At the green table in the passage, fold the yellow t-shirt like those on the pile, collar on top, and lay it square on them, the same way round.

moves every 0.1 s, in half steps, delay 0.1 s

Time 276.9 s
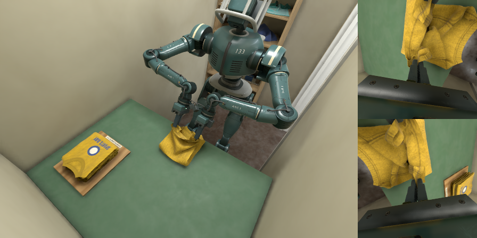C546 R504686413470585457449448432004e468631490 L530686393468585459551552568003e616635385

R515530521483500515500 L515528521484498512500
R515530521483500515500 L514530519484500512500
R514530519484500512500 L514530519484500512500
R513528518486500511500 L513528518484500512500
R515528517487500510500 L513528518486500511500
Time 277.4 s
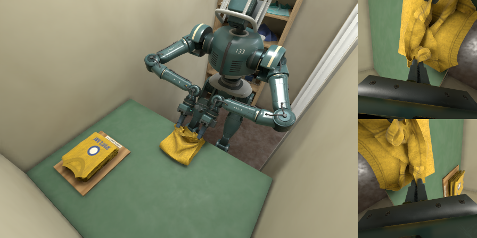C546 R508694419461573445456432441003e469638491 L534694399459574447544568559003e619642387

R513526515489500508500 L512526516490500510500
R510522513490500507500 L510522513492500509500
R505512506494500505500e505506496 L505512506
R502504503
R500500500 L500500500
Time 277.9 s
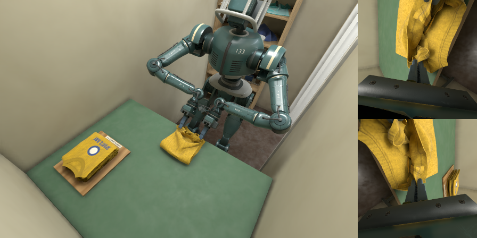C546 R511700422456565438461424448003e471644491 L537700403453565440538576552003e620649389

hold
hold
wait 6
R500502503494500505500 L503502500494500505500
R501504504489500508500 L504504502486500508500
R505506506484500512500 L504506505483500510500e493516508
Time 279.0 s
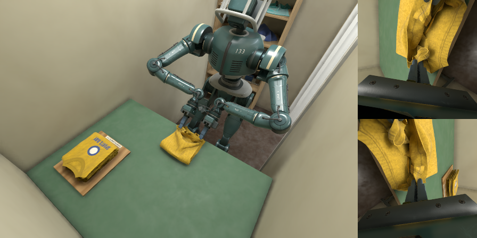C546 R511700422455563437462422450003e471644491 L537700402452563439537578551003e620649390

R505506506482500513500 L504506505482498513500
R503506508484500512500 L505506504482498513500
R502502506486500511500 L505504504486500511500
R502502503 L502502503
hold
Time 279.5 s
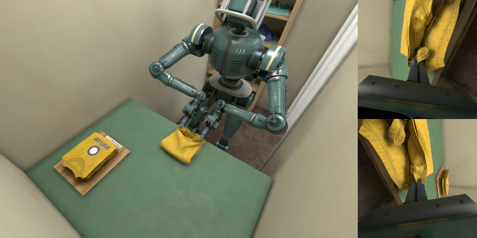C546 R512702424449548428471412462003e474650491 L538702404447547430528588538003e619654392

hold
hold
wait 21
R500500500500500500514 L500500500500500500515
hold
hold
